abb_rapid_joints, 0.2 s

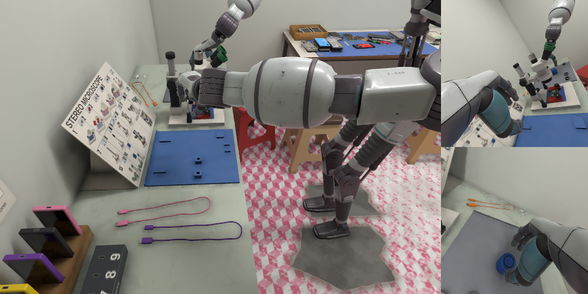R joints 104 48 -123 97 42 -53 96, 755 -307 892, 0 0 -100, 94 -34 0, 58, tips 21 19 153, 34 97 154, 9 97 155. L joints 80 56 -80 83 133 -36 -65, 786 238 1026, 21 -37 -91, -45 79 -42, 47, tips 21 -24 153, 34 -92 155, 9 -92 154. Torso joints 545. Base. Camera 718 980 1478, -3 -76 -65, -100 4 -1
T_ROB_R: MoveAbsJ [103.7,47.9,-123.0,96.6,42.1,-53.0,95.5], vmax, fine, tool0;
T_ROB_R: g_MoveTo 57.9;
T_ROB_R: Set_thumb [21.1,18.8,153.1];
T_ROB_R: Set_index [34.0,97.3,154.3];
T_ROB_R: Set_middle [9.3,96.9,154.8];
T_ROB_L: MoveAbsJ [80.4,55.9,-79.5,83.2,133.1,-36.4,-65.2], vmax, fine, tool0;
T_ROB_L: g_MoveTo 47.1;
T_ROB_L: Set_thumb [21.1,-24.3,152.9];
T_ROB_L: Set_index [34.0,-92.0,155.0];
T_ROB_L: Set_middle [9.4,-91.7,154.4];
Set_torso [545.4];
Set_base [0.0,0.0,0.0];

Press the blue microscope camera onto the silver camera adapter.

T_ROB_R: MoveAbsJ [102.9,47.7,-122.9,96.1,41.5,-52.7,95.9], vmax, fine, tool0;
T_ROB_R: g_MoveTo 58.2;
T_ROB_R: Set_thumb [21.2,18.5,153.1];
T_ROB_R: Set_index [34.0,97.5,154.3];
T_ROB_L: Set_thumb [21.0,-24.4,152.9];
T_ROB_L: Set_index [34.0,-92.6,155.0];
Set_base [0.1,0.0,0.0];
